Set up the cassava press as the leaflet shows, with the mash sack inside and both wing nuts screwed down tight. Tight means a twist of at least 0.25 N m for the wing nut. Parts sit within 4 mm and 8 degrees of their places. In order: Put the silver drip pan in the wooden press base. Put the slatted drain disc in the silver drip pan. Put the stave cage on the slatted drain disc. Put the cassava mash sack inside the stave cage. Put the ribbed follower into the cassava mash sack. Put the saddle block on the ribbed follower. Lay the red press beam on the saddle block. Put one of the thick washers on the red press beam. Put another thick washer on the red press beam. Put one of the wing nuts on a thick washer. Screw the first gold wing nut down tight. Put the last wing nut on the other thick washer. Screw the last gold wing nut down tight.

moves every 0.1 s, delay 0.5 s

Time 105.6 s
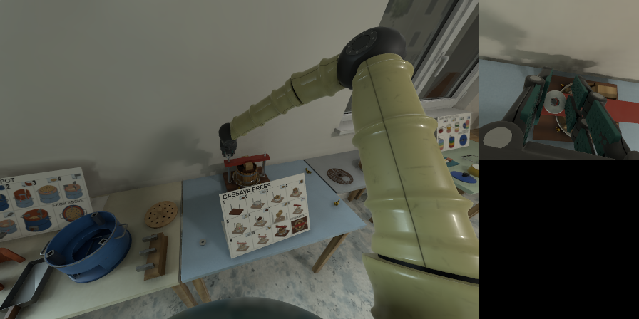C537 R478625437490580559599502514028e565509349

hold
R500499499
hold
R500501499
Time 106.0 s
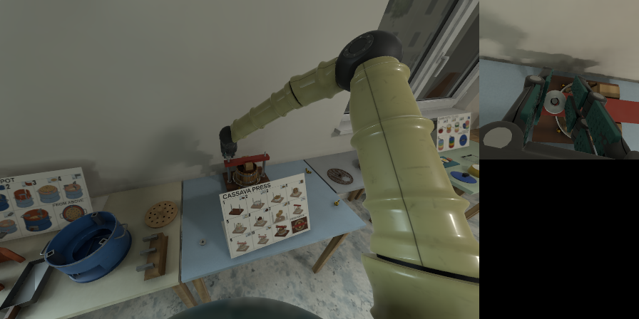C537 R479628437490580560599502514028e565511350

R500505499
R500508499
R500509500
R500508500e496502502
R500507499
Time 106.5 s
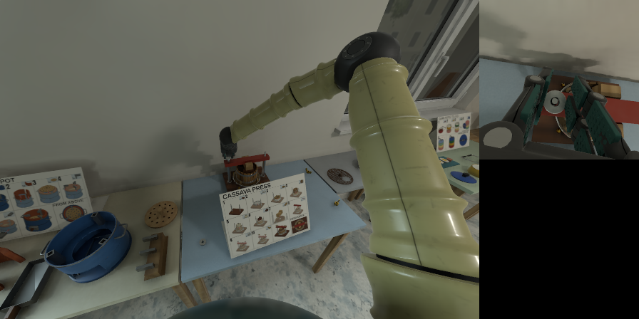C537 R479628437490580560599502514028e565511350

R500506499
hold
hold
R500502499499500500515
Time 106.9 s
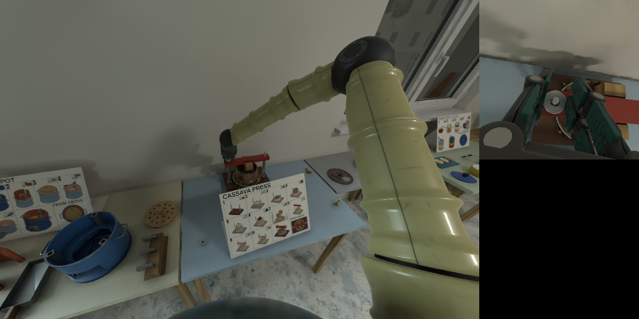C537 R479632437490580559599502514028e564513351

hold
R500502500
hold
R500498499
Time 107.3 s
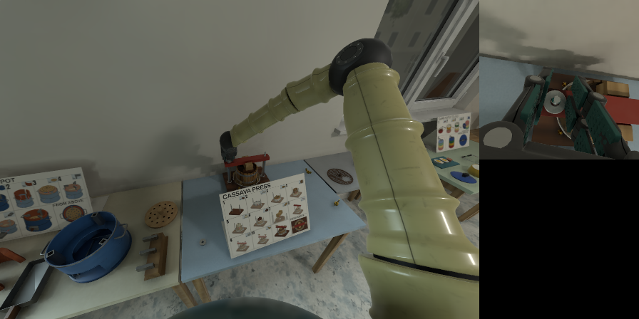C537 R479634437490580560599502514028e563514352

R500487497501500500500
R500475495
R501469490
R502472488
R501483492
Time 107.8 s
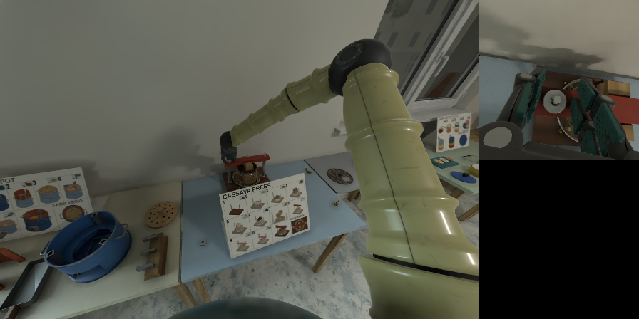C537 R479634437490580559599502514044e563514352

hold
hold
R499500500
hold
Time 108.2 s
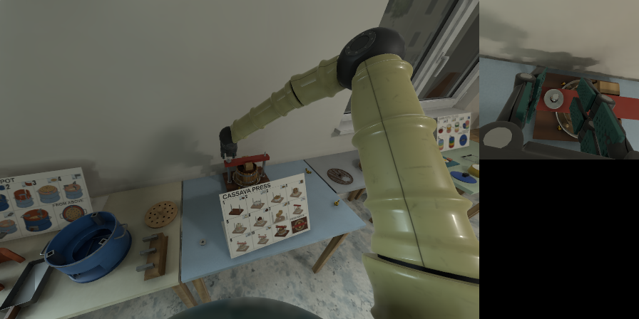C537 R479626435490580560599502514044e566509348

hold
R499499500
hold
hold
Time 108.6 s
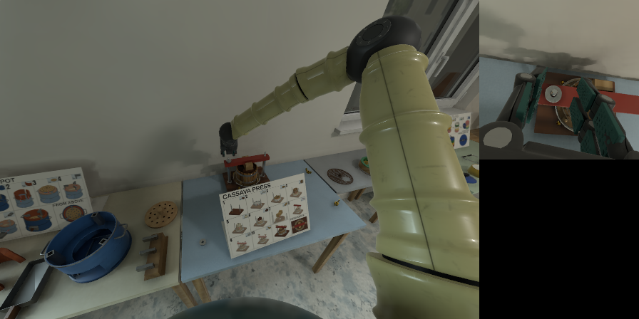C537 R479621433490580560599502514044e567506346

hold
R485499490500498500510
R469498480501496500500
R462502471501496500500
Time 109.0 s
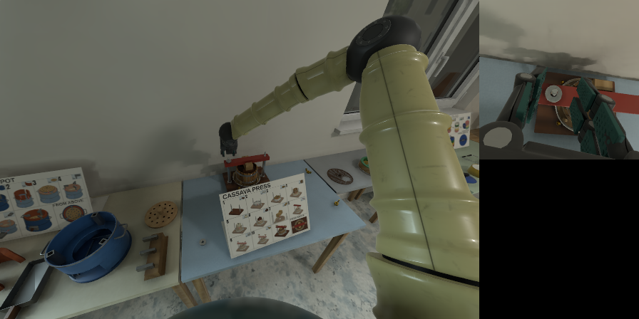C537 R479621433490580560599502514044e567506346

R463509466500495500500
R468516462500495500500
R473520461500495500500e478501501
R475522460500494500500
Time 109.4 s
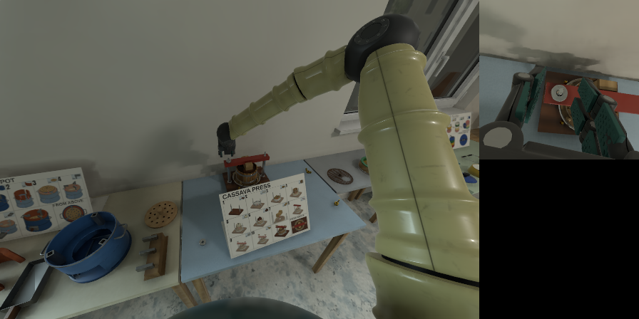C537 R474621430488580559599503516053e565505346

R477523459500494500500
R482526458500495500500
R485528458500495500500
R486528458500495501500
